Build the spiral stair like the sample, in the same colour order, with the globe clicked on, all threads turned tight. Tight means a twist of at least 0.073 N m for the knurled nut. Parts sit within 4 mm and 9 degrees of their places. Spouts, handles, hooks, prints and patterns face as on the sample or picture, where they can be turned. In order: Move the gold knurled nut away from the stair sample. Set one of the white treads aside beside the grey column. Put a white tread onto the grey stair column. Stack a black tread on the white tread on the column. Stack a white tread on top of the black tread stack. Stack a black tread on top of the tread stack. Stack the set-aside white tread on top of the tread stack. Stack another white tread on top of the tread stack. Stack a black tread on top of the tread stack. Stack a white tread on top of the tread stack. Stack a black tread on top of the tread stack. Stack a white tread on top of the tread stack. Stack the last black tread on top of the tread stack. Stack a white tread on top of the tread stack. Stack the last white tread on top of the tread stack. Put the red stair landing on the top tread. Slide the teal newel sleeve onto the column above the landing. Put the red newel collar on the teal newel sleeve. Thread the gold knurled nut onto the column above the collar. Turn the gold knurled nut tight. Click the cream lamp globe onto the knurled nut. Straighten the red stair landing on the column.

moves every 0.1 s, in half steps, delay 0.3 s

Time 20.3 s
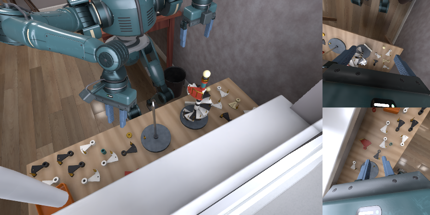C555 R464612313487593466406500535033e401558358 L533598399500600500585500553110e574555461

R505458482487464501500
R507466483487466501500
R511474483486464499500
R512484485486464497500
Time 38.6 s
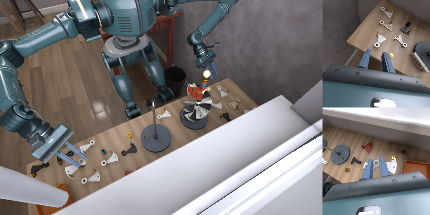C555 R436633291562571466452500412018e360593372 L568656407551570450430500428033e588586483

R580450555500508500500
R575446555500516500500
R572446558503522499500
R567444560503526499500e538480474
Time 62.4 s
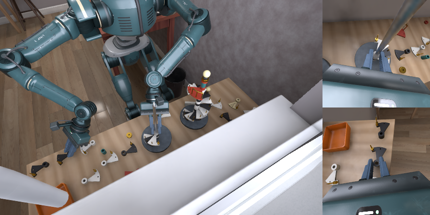C555 R402665307450571450429500570018e368596365 L494655325504570429400500494018e538588416

hold
hold
hold
R500488500 L501490509
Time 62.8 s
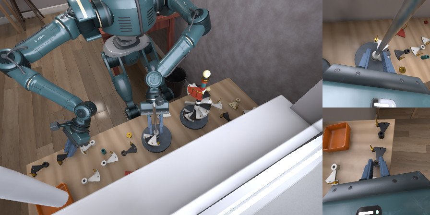C555 R402665307450571450429500570018e368596365 L494654325504570429400500494032e538588416

R502472501 L501480520
R506446502500498500500 L499462536
R512426502500494500500 L497452552e530450518
R537420510500484500500 L505454569e536450523
R564424516500474500500 L516470581
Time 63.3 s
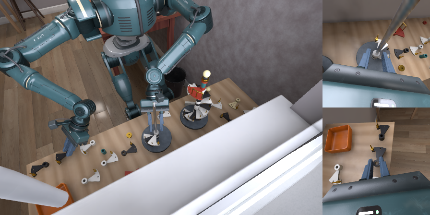C555 R402661307450571450429500570018e367596366 L494651328504570429400500494032e540586417

R578430520497468501500e511478487 L527488590500498500500
R584434522500466500500 L536500595
R583436524500466500500 L541508598
R584436522500466500500 L547510594503496499500e558492548
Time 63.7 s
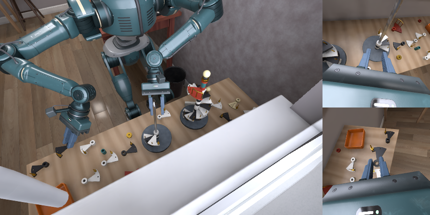C555 R412644309458571443419500559018e365592367 L496643344505570429400500493032e549577422

R586436523500466500500 L561514586503494499500e558494555
R586436523500464500500 L574516576500494500500e563498565
R586436523500464500500 L586520559500494500500e564508572
R585434524500464500500 L595522543500494500500e558510576
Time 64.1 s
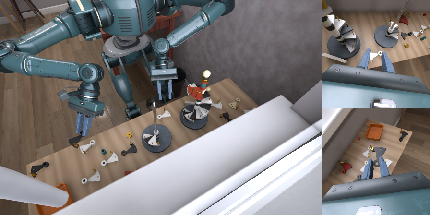C555 R430630314474571434407500537018e370588364 L505644364506571429400500491032e561575432

R585436524500466500500 L600524530501492498500e552510576
R586438523500466500500 L603524521501492498500
R586436523498466499500 L605524517502492501500e543528583
R585436524498464499500 L606526515502492501500e541544589
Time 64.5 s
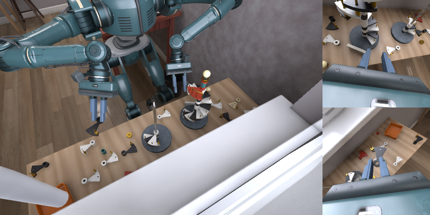C555 R448616320492571430401500511018e377583360 L524649376509570430401500487032e575575447

R585436524500464500500 L597522514500492500500e532542583
R585440524500466500500 L587520513500492500500e517524560
R589454524501464498500 L565514508500494500500e511508543
R587470525500464500500 L540508507e506508528
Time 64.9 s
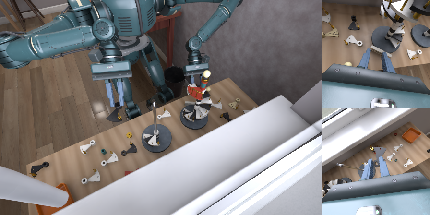C555 R467602325510571430401500485018e386577356 L546654380513571431402500481032e584581465

R581488523500466500500 L518504503501498498500e503514514
R575502523498470499500 Le502508505
R554508515501478498500
R532506510501486498500
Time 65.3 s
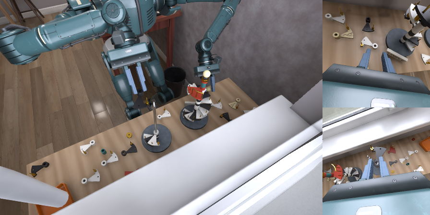C555 R485593330528571435408499460018e397571354 L558656381516571431403500478032e587585476

R515504506500492500500
hold
hold
hold
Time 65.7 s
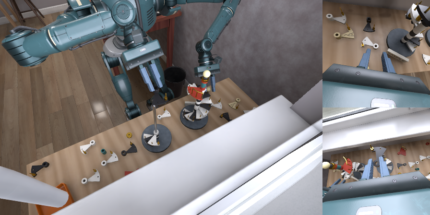C555 R496595333537571440415500447018e403572353 L558656381516571431403500477032e587586476

hold
R497502486
R494502472
R491504462
R493504458
R495508468499500497500
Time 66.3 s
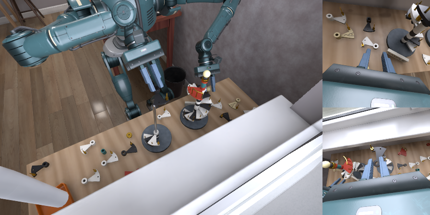C555 R496595332538571440416500446018e403572353 L558656381516571431403500477032e587586476

R496514481
R498526493500500500500
R500538500
R500552500e496516499
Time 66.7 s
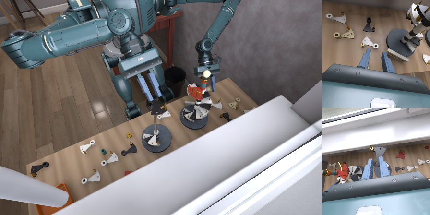C555 R494596324538571440415500447018e401574353 L558656381516571431403500477032e587586476

R500568500e494524498
R500586500e493532497
R500602500
R500608500
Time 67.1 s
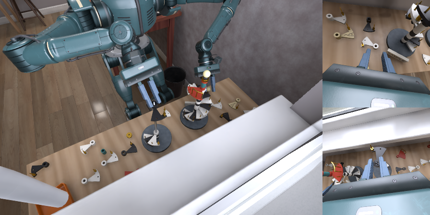C555 R494604324538571440415500447018e400577352 L558656381516571431403500477032e587586476

R500608500
R500596500
R499582502
R499558502e500520500
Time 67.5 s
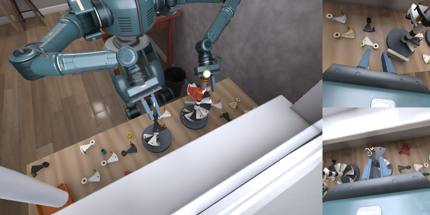C555 R494627323538571440415500447018e399589351 L558656381516571431403500477032e587586476

R502540501
R500530500
R500530500
R500526500
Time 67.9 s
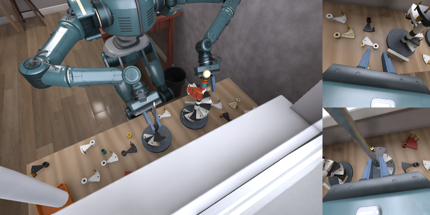C555 R494642323538570440415500447018e399594351 L558656381516571431403500477032e587586476

R500520500
R499512502503500499500
hold
hold
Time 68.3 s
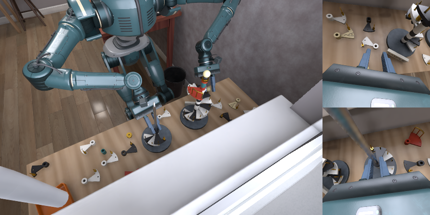C555 R494649323538570440415500447018e400597352 L558656381516571431403500477032e587586476

hold
R500506500
R498502499502500501514
R498500499
hold
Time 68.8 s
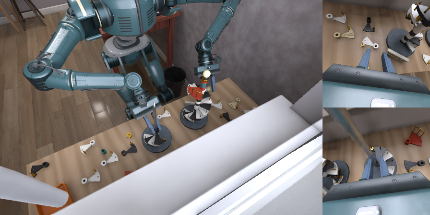C555 R494649323538570439415500447018e400597352 L558656381516571431403500477032e587586476

hold
hold
hold
R495492507
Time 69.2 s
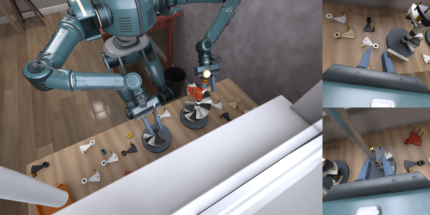C555 R494649323538570440415500447032e399597352 L558656381516571431403500477032e587586476

R489480517
R482464530
R476454540500498500500
R476462544501488503500e467476507
R481478542499476502500e460478510
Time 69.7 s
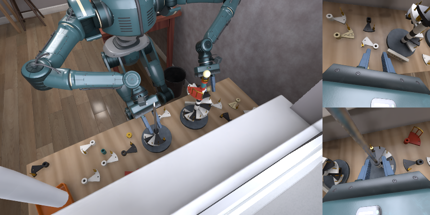C555 R493647325538570440415500447032e398596352 L558656381516571431403500477032e587586476

R488498532500470500500e452492513
R493512523501466498500
R498520521501464498500
R498520521500464500500
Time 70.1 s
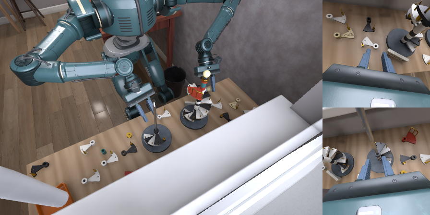C555 R488639334543570443421500439032e391592353 L558656381516571431403500477032e587586476

R499520519500464500500
R496522520500464500500
R496520520500464500500
R496520520500464500500
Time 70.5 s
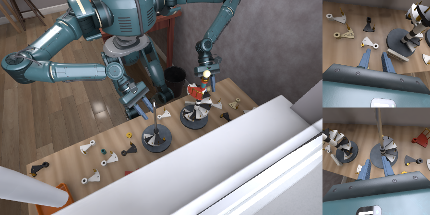C555 R487642338556570456439500421032e383593356 L558656381516571431403500477032e587586476

R497518518500464500500
R497518518500466500500
R497518518500464500500e497488501
R497520518500464500500e498488499
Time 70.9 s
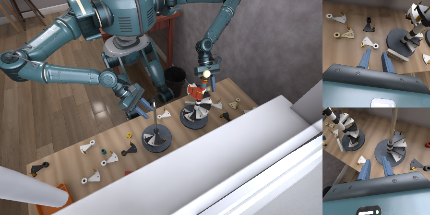C555 R487647343565571473462500407032e377593359 L558656381516571431403500477032e587586476

R497520518500464500500e501494498
R497520518498466499500e503504499
R496514516498472499500e503506499
R498510512500478500500e503508499
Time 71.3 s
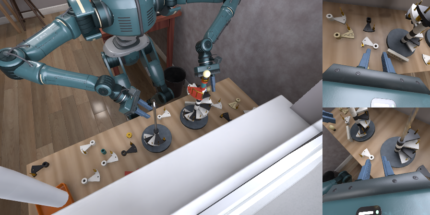C555 R486651347570571491487500401032e376591360 L558656381516571431403500477032e587586476

R499506508500486500500e503506499
Re503500499
hold
hold
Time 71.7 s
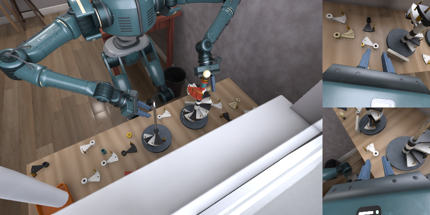C555 R485654350570571506509500400032e377592359 L558656381516571431403500477032e587586476

hold
R508506501
R519514501
R536526501
R546534503
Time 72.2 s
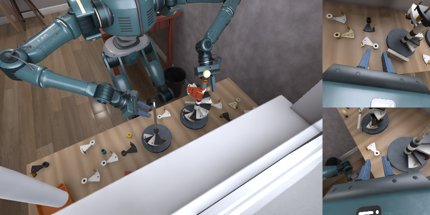C555 R485655351570571508511500401032e377592359 L558656381516571431403500477032e587586476

R544534502500498500500
R533530502
R522524500
R513520501
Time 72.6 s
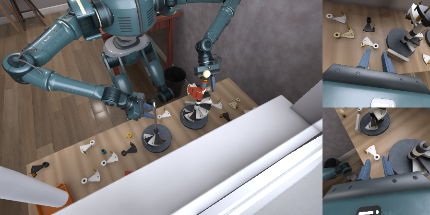C555 R494661351570571508511500401032e387595355 L558656381516571431403500477032e587586476

hold
hold
hold
R500500500500500500468
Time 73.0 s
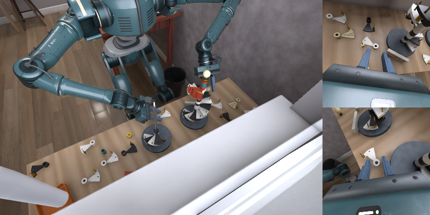C555 R498665351570571509512500401032e391597354 L558656381516571431403500477032e587586476

hold
hold
hold
hold
hold
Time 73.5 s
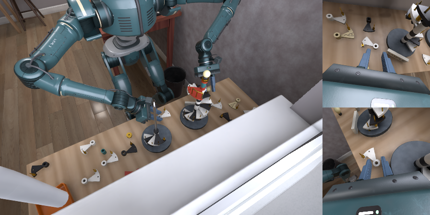C555 R498666351570571509512500401023e391597354 L558656381516571431403500477032e587586476

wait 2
R500486500
R500468500
R499440497500504500500
R500422496500510500500
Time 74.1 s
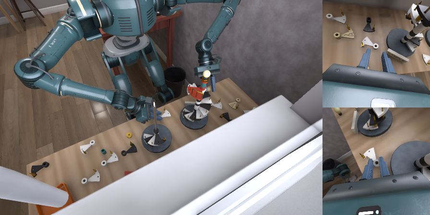C555 R498665351570571509512500401018e391597354 L558656381516571431403500477032e587586476

R502420490500522500500
R501430486500532500500e492456503
R500440483500536500500
R501444481502538501500
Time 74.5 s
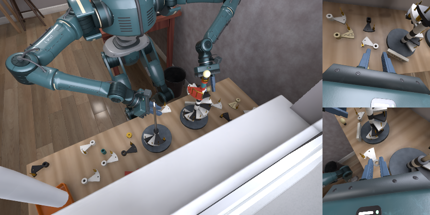C555 R498652351571571504506500400018e388592354 L558656381516571431403500477032e587586476

R501446481502538501500
R503446482500538500500
R503446482500538500500
R501446481502538501500
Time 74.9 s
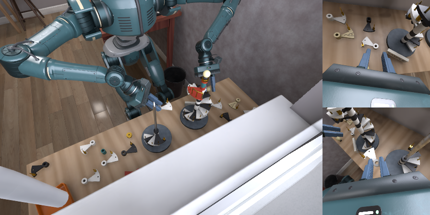C555 R498639346569571485479500402018e387585355 L558656381516571431403500477032e587586476

R499446480502538501500e525470497
R501446481500538500500
R501444481500538500500
R501446481500538500500
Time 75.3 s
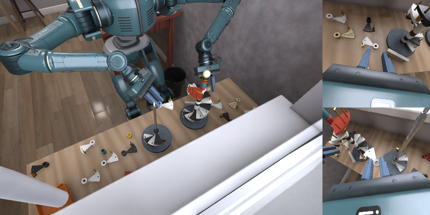C555 R498627342562571467453500412018e389581354 L558656381516571431403500477032e587586476

R499446480499540502500
R499446480499538502500
R501444481500538500500e543458504
R501444481500538500500
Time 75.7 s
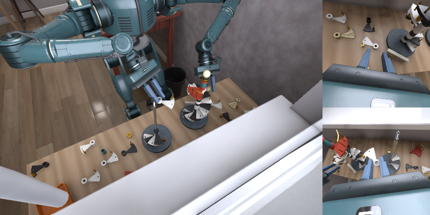C555 R498615338551571451430501429018e396575354 L558656381516571431403500477032e587586476

R499444480499538502500
R498446482499536502500
R499458485500530500500
R502472490498520499500
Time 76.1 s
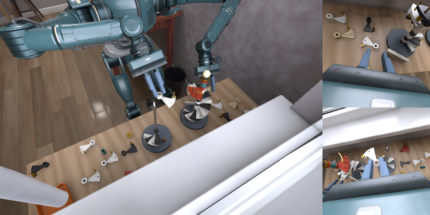C555 R498603334534571438413500452018e405566354 L558656381516571431403500477032e587586476

R500486494498510499500
hold
hold
hold
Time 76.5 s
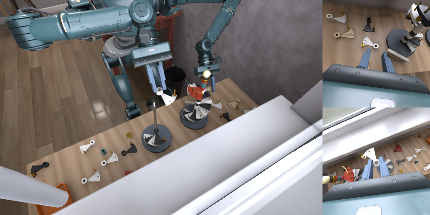C555 R498595332522571433405500469018e412561356 L558656381516571431403500477032e587586476

hold
R495502492 L503506493
R489502479 L505514482
R483504467 L509524467
R482506463 L510532459500498500500e490512455
R487510472 L511534461
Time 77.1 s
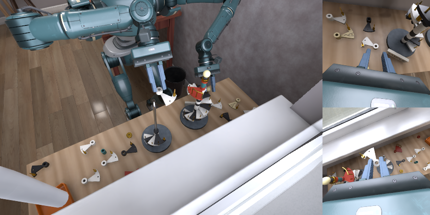C555 R498595331522570432405500470018e412561356 L558657381516571431403500477032e587587476

R493514484 L508530469
R498524495 L505524481
R498536499 L502518490499500502468
R500550500e500514494 L501510496
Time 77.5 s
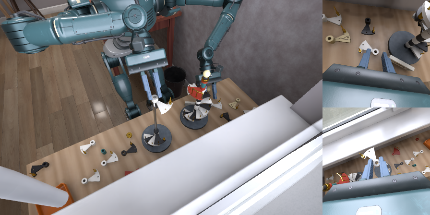C555 R494596324522571433405500470018e408563355 L560663373517571432403501476032e585589468

R499562502e500516494
R500580500
R500598500502500501500 L500502500
R500604500
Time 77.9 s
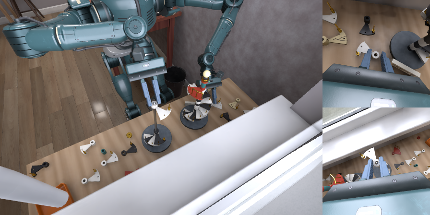C555 R494603324521571432405500470018e408566354 L561667370516571431403500476022e585592465

R500602500
R499590502e509538493
R499574502e510530495
R499552502e510520497
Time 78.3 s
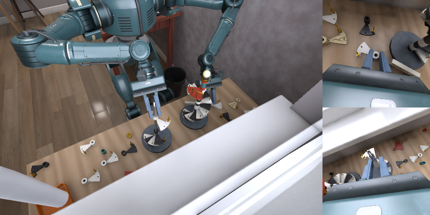C555 R494623324521571432405500470018e409574352 L561667370516571431403500476018e585592465

R499534502
R501528503
R499528502
R499524502503500499500
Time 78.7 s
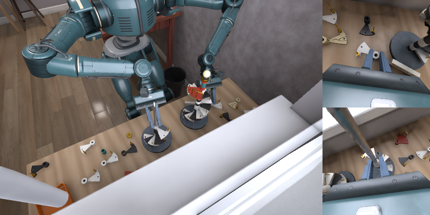C555 R494639323521570432405500470018e411581351 L561667370516571431403500476018e585592465

R499518502
R499510502
hold
hold
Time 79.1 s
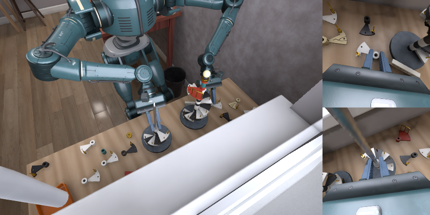C555 R494645324522570432405500470018e411584350 L561667370516571431403500476018e585592465

hold
R500506500
R499502502504500501514
hold
R501498498500500500500
hold
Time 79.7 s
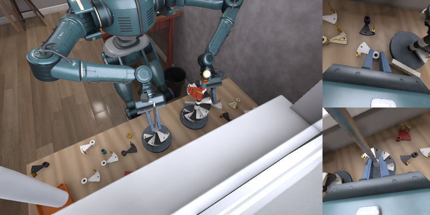C555 R494645324522570432405500470019e411585350 L561667370517571431403500476018e585592465

hold
hold
R496490509 L500488500
R493478519 L500470500
R486460535 L496440500
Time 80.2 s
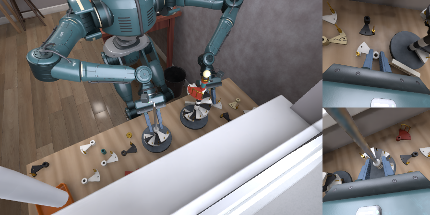C555 R494645324522571432405500470032e411585350 L561667370516571431403500476018e585592465

R478450545500502500500 L488418504e499448508
R452462531499512502500e470474505 L467410508501502498500e500442506
R422484506501522503500 L448410512501506498500e496446505
R405504485502528501500 L437410514500506500500e493448502
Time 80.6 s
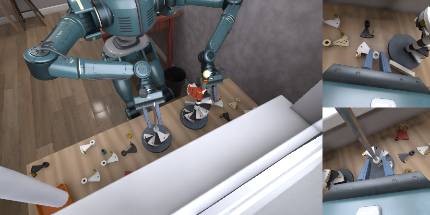C555 R492640328522571433405501470032e409582350 L561660370516571431403500476018e585588467

R397520473500530500500 L431414516500506500500e490450498
R393524467500532500500 L431416516500506500500e487450495
R393524467500532500500 L432416514500506500500e484448492
R393522467500534500500 L430416509500508500500e478446485
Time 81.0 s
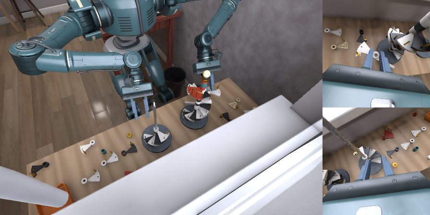C555 R478636330512571430401500483032e400579352 L551641373515571431402500479018e584576468

R392524469500534500500 L425418499500508500500e473446476
R395524468500532500500 L423422483499506502500e465448463
R395524468500532500500 L422428470499506502500e457452451
R395522468500532500500 L424440453500506500500e450458440
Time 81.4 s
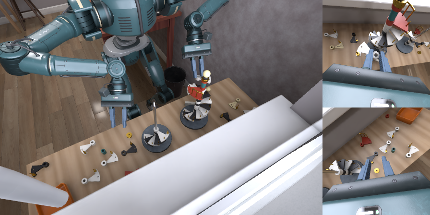C555 R455641323496571429400500507032e385583356 L537623376512571430401501484018e581565466

R393522467499534502500 L425448439500506500500e444466433
R393524467499534502500 L429460428500506500500e441478430
R396524468500532500500 L434470421500506500500e439488431
R395522468500532500500 L436476415499506502500e435496430
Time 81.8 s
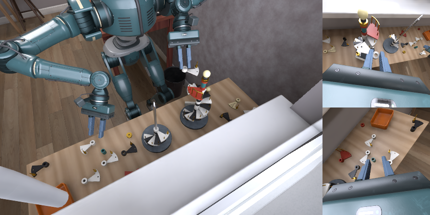C555 R432646317479571432405501530032e372586362 L520608370509571430401500488018e572555456

R398522469500530500500 L437478413499506502500
R404520471500530500500 L443480416
R415518476500526500500 L448482424498504499500
R438512482500518500500 L463486445
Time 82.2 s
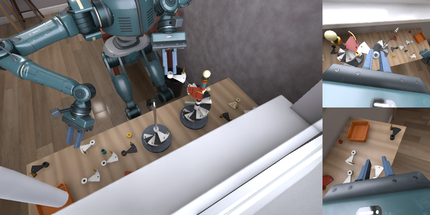C555 R409651310463571440415500552032e363589369 L506600353506571430400500492018e558551441

R464506488500512500500 L479492466
R485502494 L491496484
hold
hold
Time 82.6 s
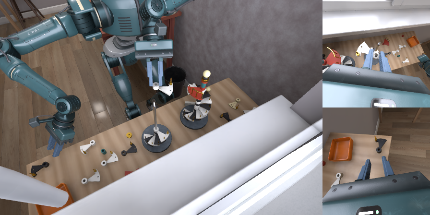C555 R391655305453571448426500567032e359590373 L495597337504571430400500495018e545553429

hold
hold
R493506495 L502502490
R485512488 L502502477
R473522476500502500500 L501504464
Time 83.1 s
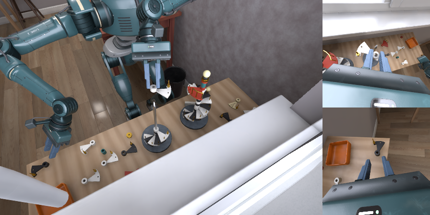C555 R389655304451571449428500569032e358590373 L494596335504571429400500495018e544554428

R465528469 L501506460500502500500
R469528471500502500500 L501508464
R475526477 L501512477
R484522485 L500520489
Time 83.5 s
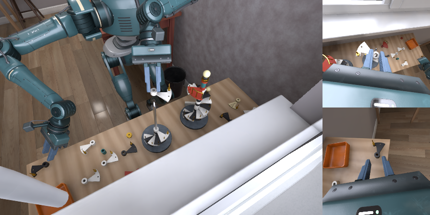C555 R386657301451571449428500569032e359591373 L494597331504571429400500495018e541556426

R491518495500500500468 L501528496
R497510497 L501540498
L500552500
L500572500
